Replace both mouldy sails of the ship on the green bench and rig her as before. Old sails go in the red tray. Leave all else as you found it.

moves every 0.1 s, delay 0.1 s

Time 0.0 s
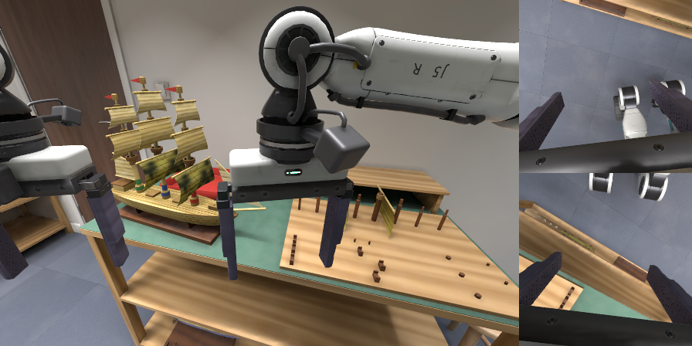C524 R504556304500600500401500487128e577501295 L426556306500600500599500513128e378501250

hold
R500498500 L500498500
R500494500e500494500 L500494500e500494500
R500488500e500488500 L500488500e500487500
R500483500e500483500 L500483500e500482500
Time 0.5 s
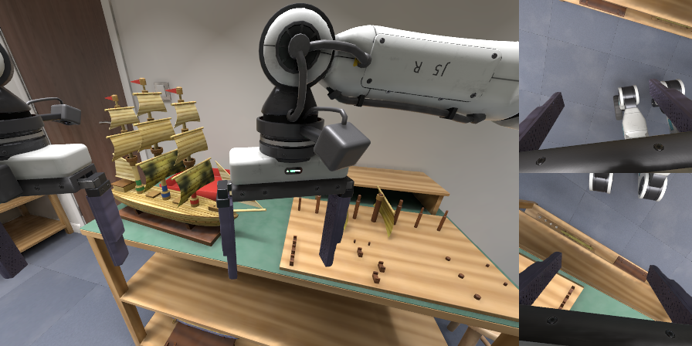C524 R504556304500600500401500487128e577501294 L426556306500600500599500513128e378502250

R500479500e500480500 L500479500e500480500
R500475500e499477499 L500475500e501478500
R500477500e500478499 L500477500e501479500
R500480500e500481500 L500480500e500481500
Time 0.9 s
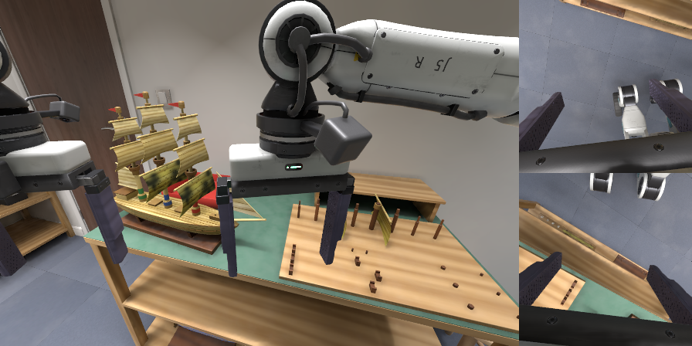C524 R504555304500600500401500487128e577501294 L426555306500600500599500513128e378502250

R500481500e500481500 L500481500e500481500
R500482500e500481500 L500482500e500481500
R500481500e500481500 L500481500e500481500
R500481500e500482501 L500481500e500482500
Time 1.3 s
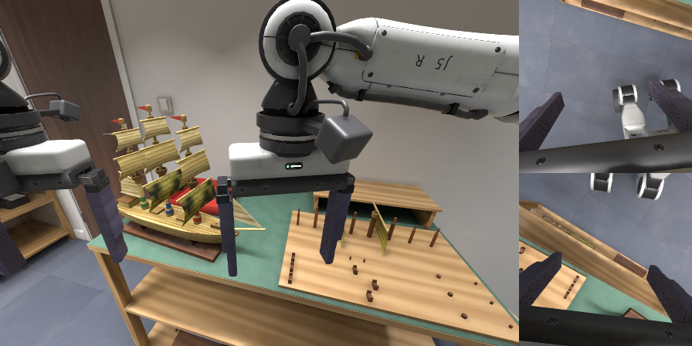C523 R504555304500600500401500487128e577501294 L426555306500600500599500513128e378502250

R500481500e500481500 L500481500e500481500
R500482500e500481500 L500482500e500481500
R500481500e500481500 L500481500e500481500
R500481500e500481500 L500481500e500481500
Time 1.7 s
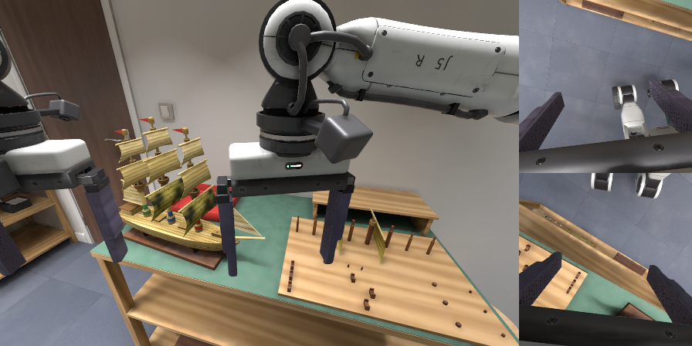C524 R504555304500600500401500487128e577501294 L426555306500600500599500513128e378502250

R500481500e500481500 L500481500e500481500
R500481500e500481500 L500481500e500481500
R500482500e500481500 L500482500e500481500
R500482500e500481501 L500482500e499482500
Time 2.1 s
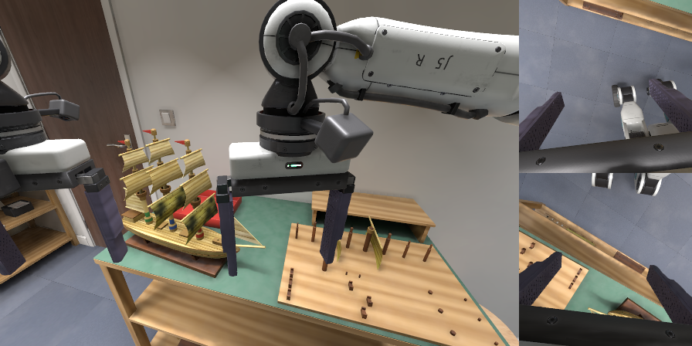C524 R504555304500600500401500487128e577500294 L426555306500600500599500513128e378501250

R500482500e500481501 L500482500e499481500
R500485500e501481501 L500485500e499481500
R500490500e501486501 L500490500e499486500
hold
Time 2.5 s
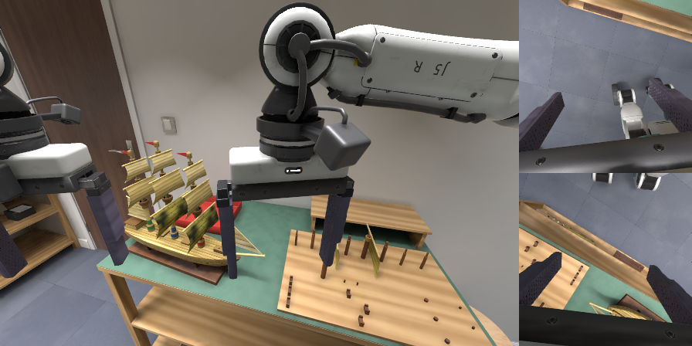C523 R504556304500600500401500487128e577501295 L426556306500600500599500513128e378502250

hold
hold
hold
hold
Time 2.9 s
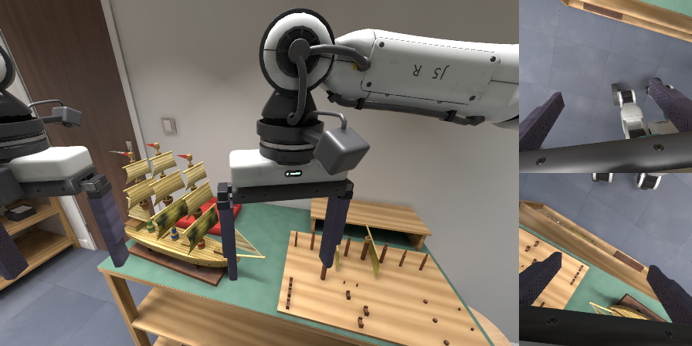C524 R504557304500600500401500487128e578501295 L426557306500600500599500513128e378502250

hold
B500500504
B500500512
B500500521
B500500529
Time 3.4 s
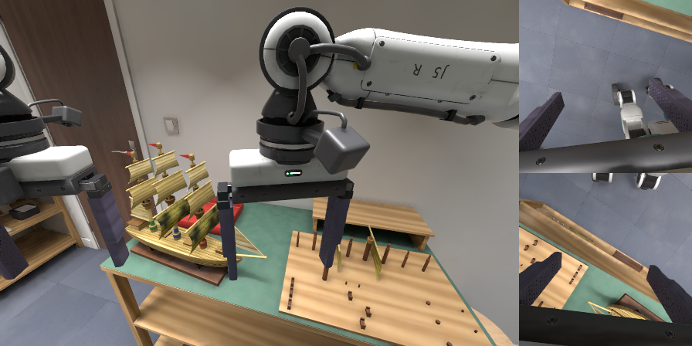C524 R504556304500600500401500487128e577501295 L426557306500600500599500513128e377502249

R499500500 L499500499 B500500538
B500500546
B500500553
B500500559
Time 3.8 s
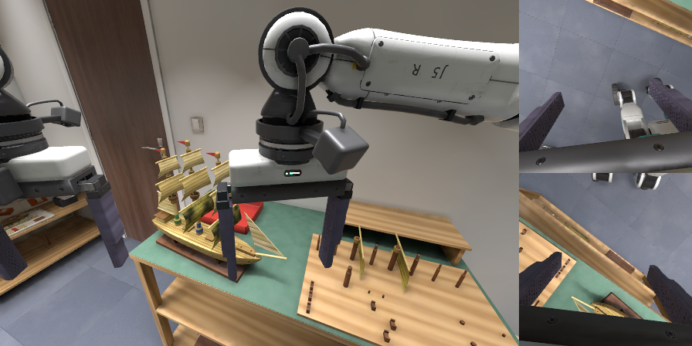C524 R504557304500600500401500487128e575501296 L426557306500600500599500513128e376502247

B500500564
L499499500 B500500569
R499499500 B500500573
B500500577
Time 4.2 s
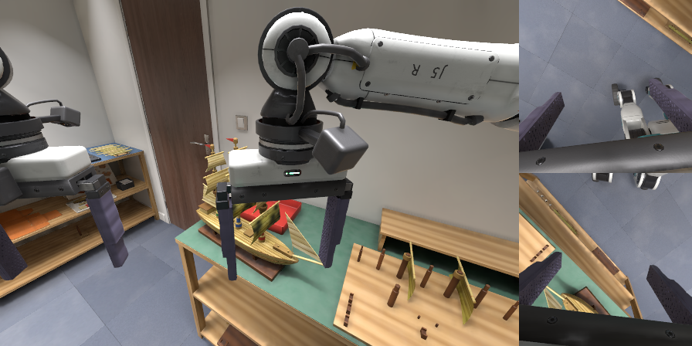C524 R504557304500600500401500487128e577501295 L426557306500600500599500513128e377502249

L500500499 B500500579
B500500579
B500500579
B500500578
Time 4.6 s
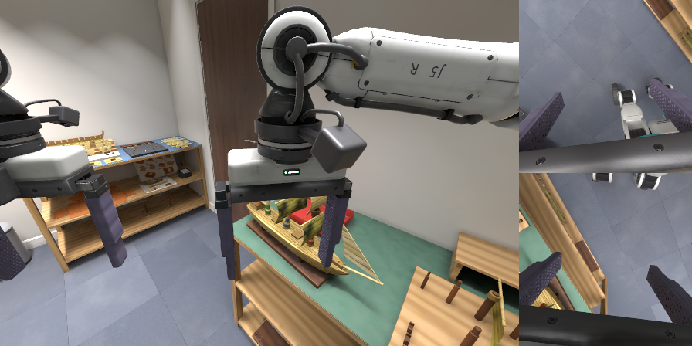C524 R503556304500600500401500487128e574501297 L426557305500600500599500513128e376502246

B500500576
B500500573
B500500569
B500500564
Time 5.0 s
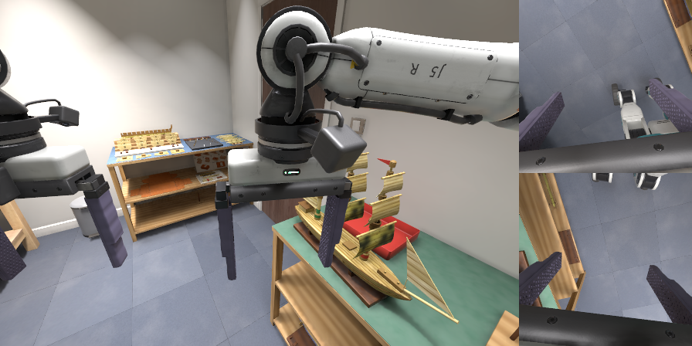C524 R503556304500600500401500487128e577501295 L426557305500600500599500513128e377502249

B500500559
B500500552
R501500500 L501500501 B500500545
B500500537
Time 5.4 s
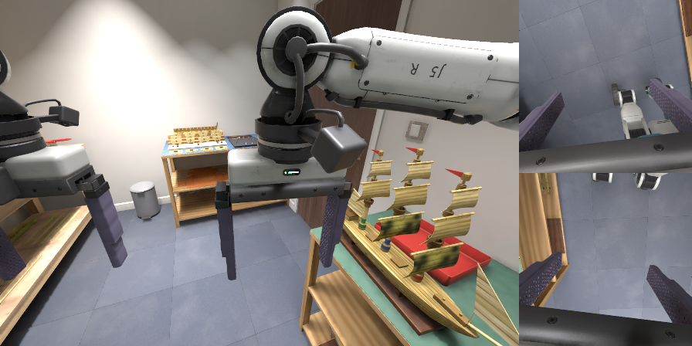C524 R503556304500600500401500487128e577501295 L426557305500600500599500513128e377502249

B500500529
B500500520
B500500511
R501500500 L501500501 B502500503
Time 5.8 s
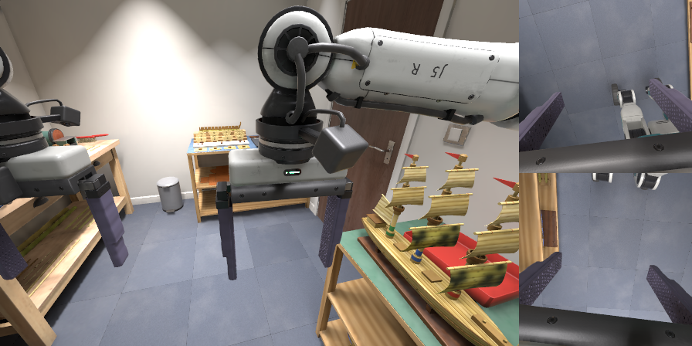C523 R504556304500600500401500487128e577501295 L426557306500600500599500513128e377502249

B509500500
B520500500
B532500500
B543500499
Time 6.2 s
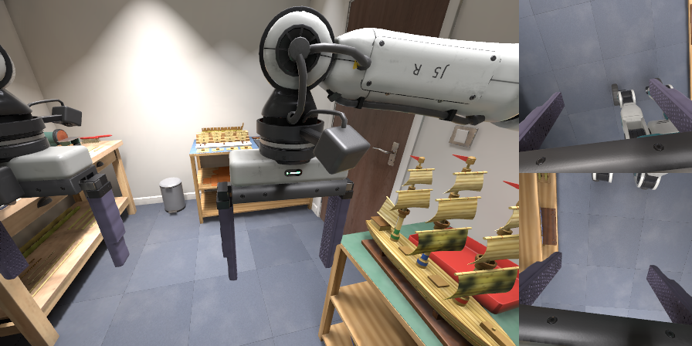C523 R504556304500600500401500487128e577501295 L426556306500600500599500513128e377502251

B551500499
B557500500
B561500500
B563500500
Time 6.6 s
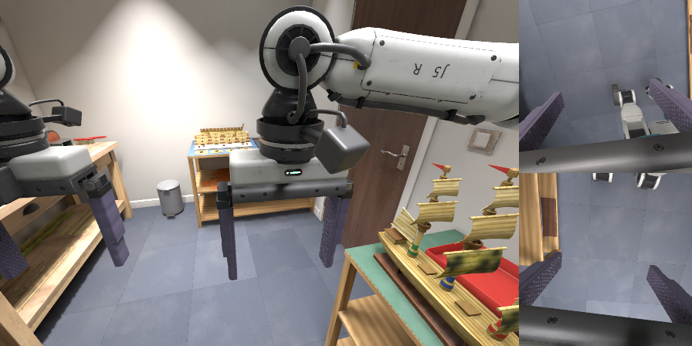C523 R504556304500600500401500487128e577501295 L426556306500600500599500513128e377502250

L500500500 B563500499
B560500499
B554500500
B546500500
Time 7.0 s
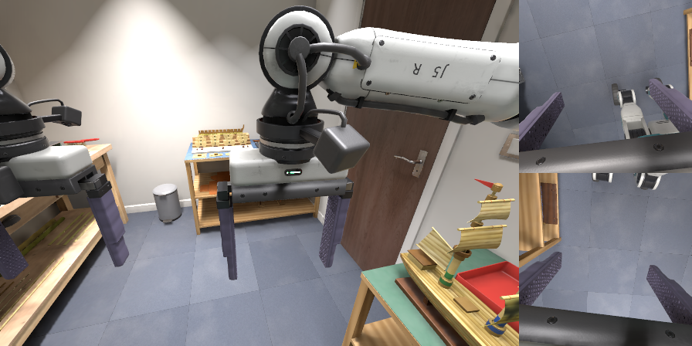C524 R504556304500600500401500487128e577501294 L426557306500600500599500513128e378502250

B538500500
B528500500
B516500500
B505500499
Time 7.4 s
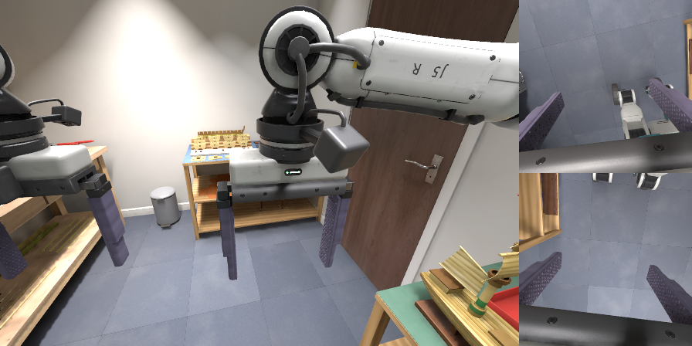C524 R504556304500600500401500487128e577501294 L426557306500600500599500513128e378501249

B500500494
B499500486
B500500478
R501501501 B500500470
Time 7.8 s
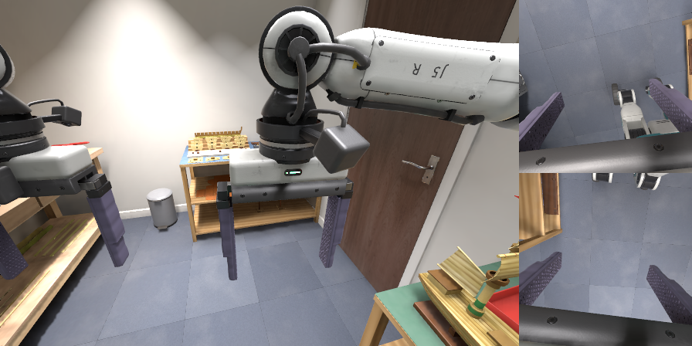C523 R504556304500600500401500487128e578501295 L426556306500600500599500513128e378502250

L501500500 B500500462
L501500500 B501500454
B501500448
B500500442
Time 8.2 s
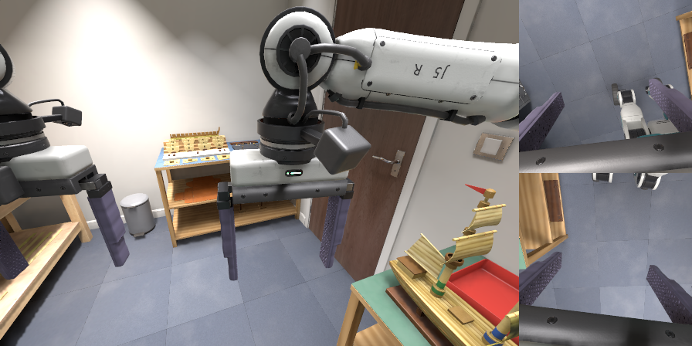C523 R504556304500600500401500487128e578501295 L426556306500600500599500513128e378502250

R501500500 L501500500 B500500436
B500500431
B500500427
B500500424
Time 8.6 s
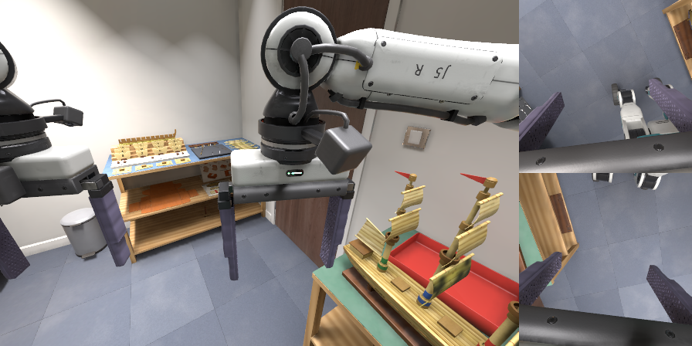C524 R504556304500600500401500487128e580501292 L427557306500600500599500513128e379501254

B500500422
B500500421
B500500420
B500500421
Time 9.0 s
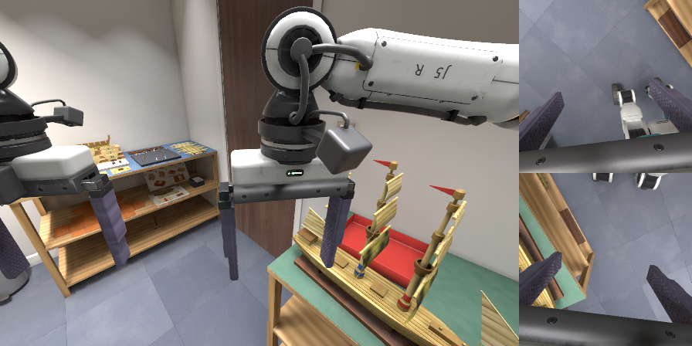C524 R504556304500600500401500487128e578501295 L427557306500600500599500513128e378501250

B500500422
B500500424
B500500427
B500500431
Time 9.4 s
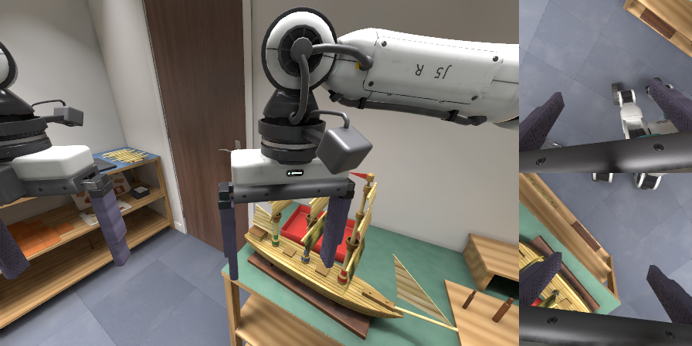C524 R504556304500600500401500487128e578501295 L427557306500600500599500513128e378501250

B500500436
B500500441
B500500447
B500500454
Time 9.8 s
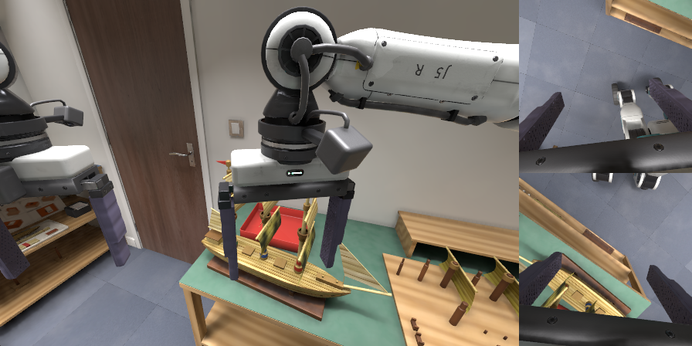C524 R504556304500600500401500487128e578501295 L427557306500600500599500513128e378501250

L499500500 B500500461
R499500500 B500500469
B500500477
B500500485
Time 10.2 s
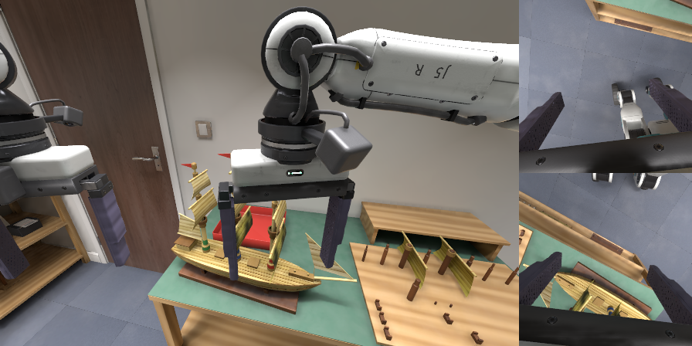C524 R504556304500600500401500487128e578501295 L426557306500600500599500513128e378502250

R499500500 L499500499 B500500493
hold
hold
hold
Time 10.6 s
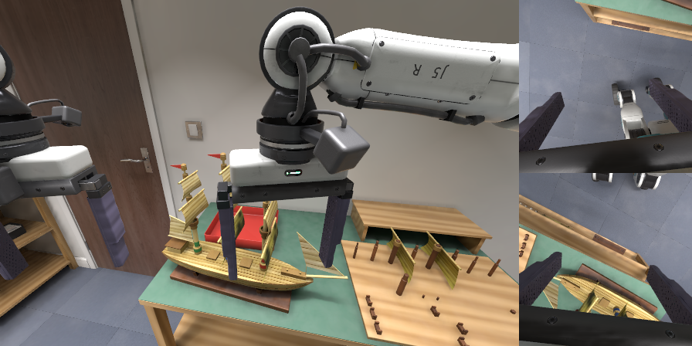C524 R504556304500600500401500487128e577501295 L426557306500600500599500513128e378502250

hold
R500497505500506503460 L503504502502493499460
R500494511499513507460 L507508504503485498460
R499492515496518513460 L510512506505478498460
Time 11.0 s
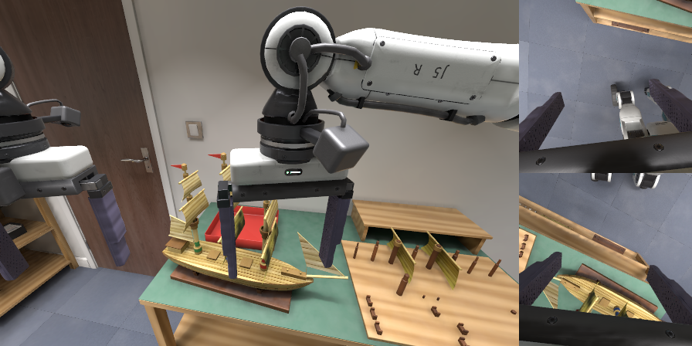C524 R504556305498600500400498491128e578501295 L427557306501600501598499517128e377502250

R497491517491519518500 L513514508506473497500
R496490518489517522500 L513514508506470497460e502496498
R495490517488515525460 L512515508506469497460e505493500
R495490516488513527460 L512514507505469498460
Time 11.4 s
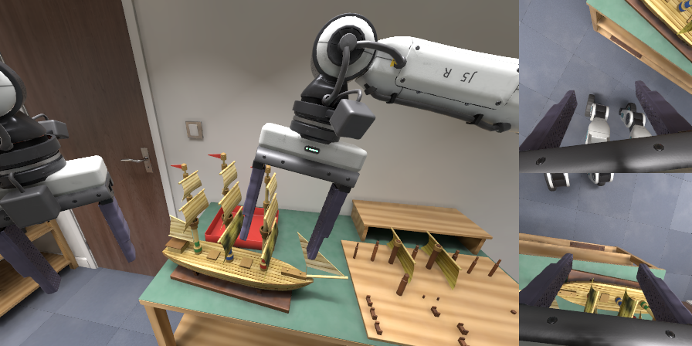C524 R503552312472596493405474519088e590508293 L432563309502599510584493554088e377501249

R494489516489512528460 L512514507504469498460
R494489516491511528460e532530486 L511514506502468497460
R494488516492510529500e529529484 L511514505500468496476
R495487516494509530463 L511513505499469495500
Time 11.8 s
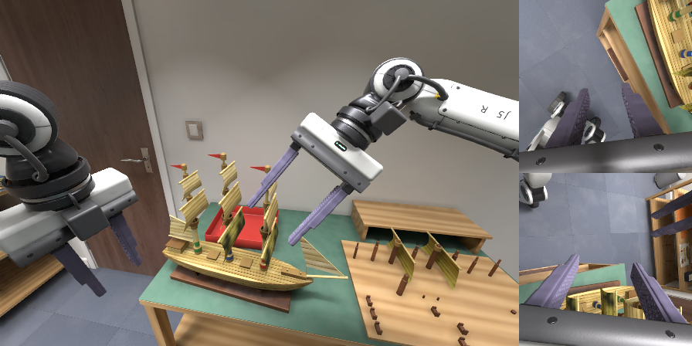C524 R500546320429569488434439544056e608525286 L438570312499599516543486589048e383498253

R496487517495509530500 L512513505497469494500e512495511
R497486518497510530500 L512514504495469493500e511497511
R499485519498511530500 L512513504495470491500e507501510
R500484519500512530500 L513513504494471489500
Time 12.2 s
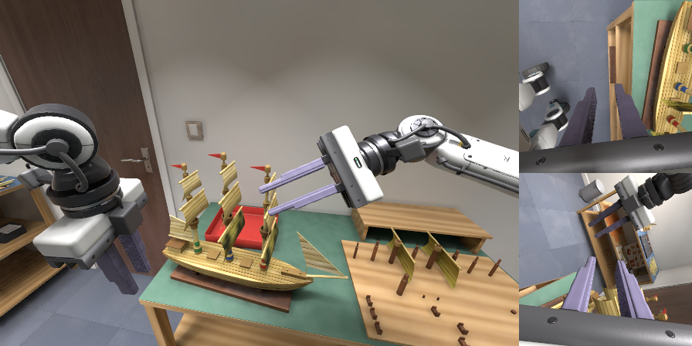C524 R499541327406534496469422554030e615536280 L442576314500599511502489599028e387496257

R501484520502515529500 L513513503493472488500
R503484522502519526500 L514513504493472486500
R505484523501522522500 L515511505493473484500
R506487523498525516500 L515511505493475483500
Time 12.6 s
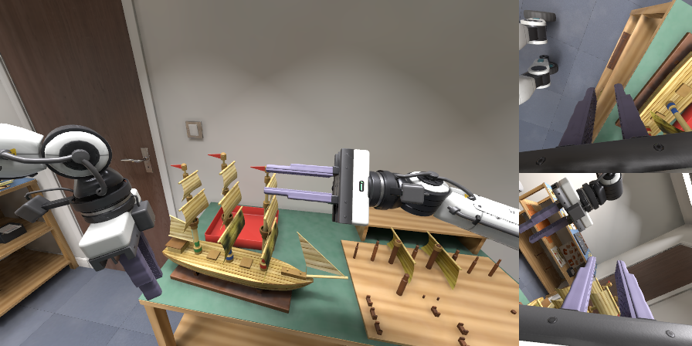C524 R499534336402492519517418554030e620550273 L448582316516599503458503591028e386500260

R507490522493528510500 L515511505494475482500e486515496
R509492519487528504500 L515510505494476481500e484516493
R510493515482526500500 L515509506495477480500e482520491
R510496513478523497500 L515509507495477479500e480524489
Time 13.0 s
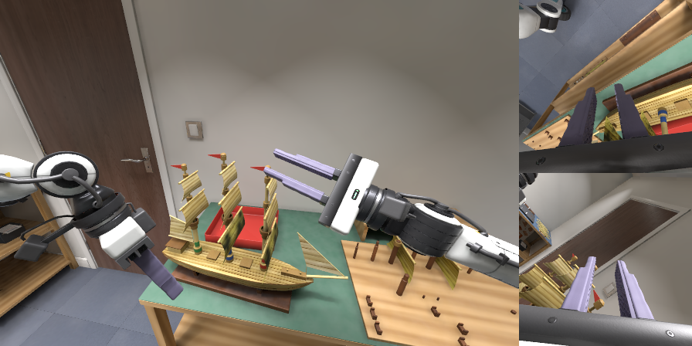C523 R503529346423483561553430547030e620555272 L456587318544590505429531563028e378510259

R509500511475520496500 L514509507495477478500e481524488
R509501509472516497500 L514508508496477478500
R508502506470513498500 L513508508496478478500
R507501505469510500500 L513507507496478478500
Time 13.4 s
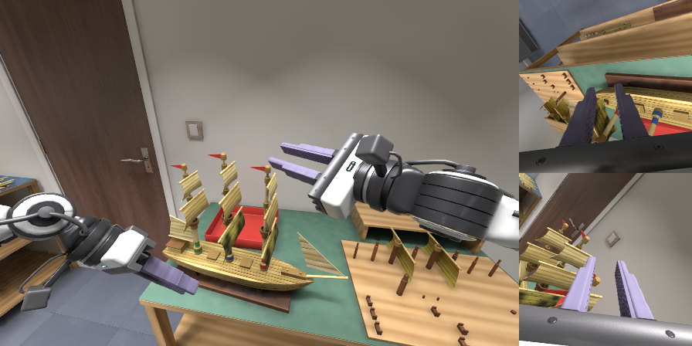C524 R507528350441510580564445554030e616545280 L462590321565574516426556537028e372518255

R506500504469508503500 L513506508496477478500
R506497504470506507500 L512506508496477478500
R505495506473505511500 L511507508496478478500
R503494508482505512500e495494504 L510507508495478478500
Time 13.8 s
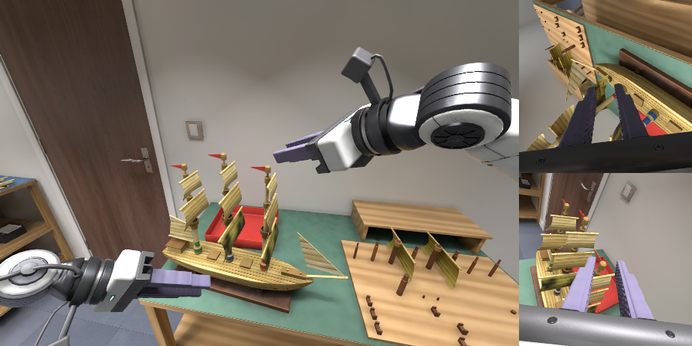C524 R510527352449544574573476564030e608535288 L468594324577552537442581508028e367530250

R502494509490505511500e499499501 L509507507493478478500
R502496505496503507500e501500499 L508507506492478479500
R501499502499501503500 L508508506491479479500
R500500500 L508509505489480478500
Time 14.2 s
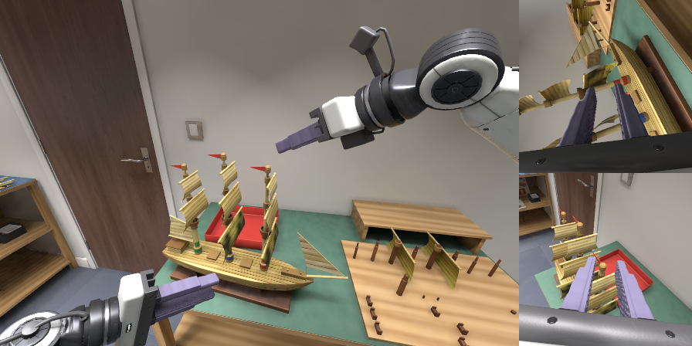C524 R511525355446549568579501562030e607534289 L472597327575532558473595483028e365549246

L508510505488481477500
R500500500 L508511505487482477500
L508511504486484477500
L509511504485486476500
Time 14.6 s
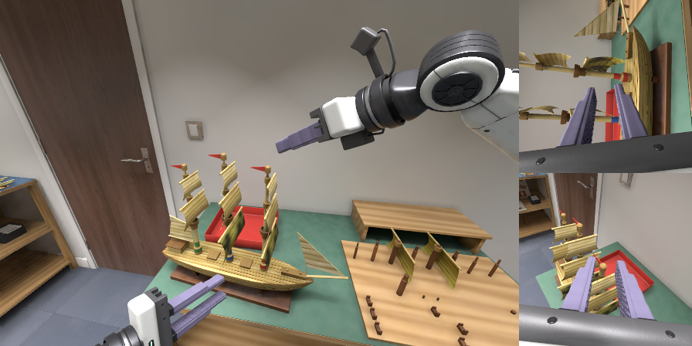C524 R511525355446549569579501562030e607534289 L475601330564521574514592462028e369568244

L509512505484487476500
L508513505484489475500
L508513506484491474500
L508512507485494474500
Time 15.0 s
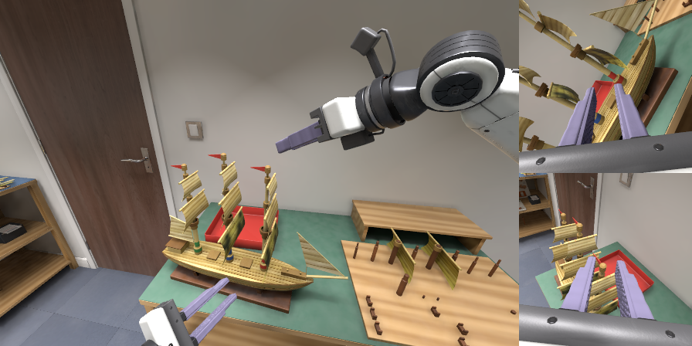C524 R511525355446549569579501562030e607534289 L479606332555518581554567449028e376582243

L508511509486495473500e515523492
L506511511487496472500
L505510513488497473500
L503507512491498478500
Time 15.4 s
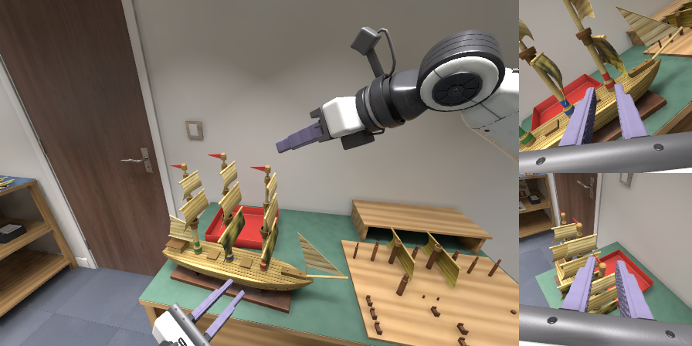C524 R511525355446549569579501562030e607534289 L483611336555514582578526443028e384593239

L501505509494499485500
L500503505497499492500
hold
hold
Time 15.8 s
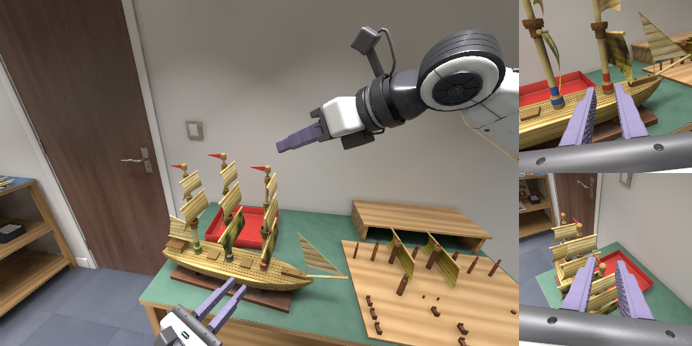C524 R511525355446549569579501562030e607534289 L483614340556509582583500444028e391601234

hold
R493511507500500499500 L506502509
R486521515 L512503518
R484525518499499499500 L516505525
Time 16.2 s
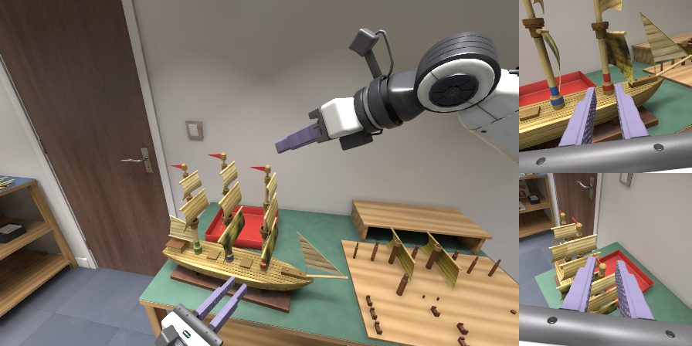C523 R509528357446549569579500562030e605535291 L485614343556508582583500444028e394602237

R486521515 L518506527
R492513508500500499500 L519505527
L518505527
L516505524
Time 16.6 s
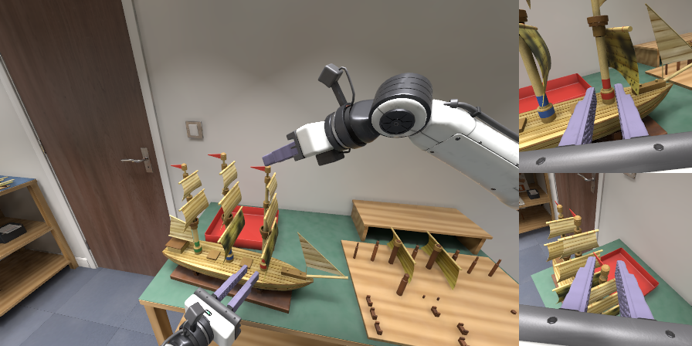C524 R504535362446550568578500562030e602537293 L493616353556508582583500444028e402604244

L513504520
L511502517
L510502516
R500500501 L509502515
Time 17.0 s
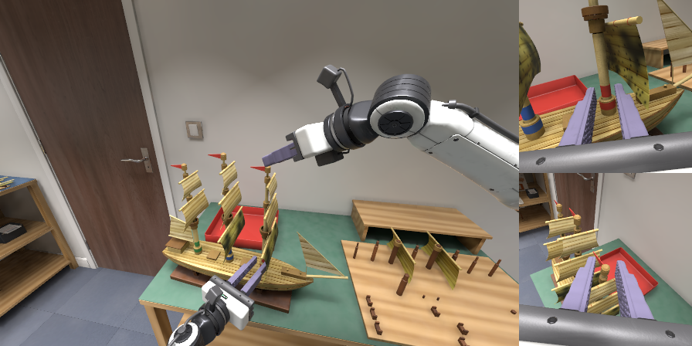C524 R504535362447550568578500562030e602537294 L499618363556508582583500444028e411605251

L508502513
L505500507
L501500502
hold
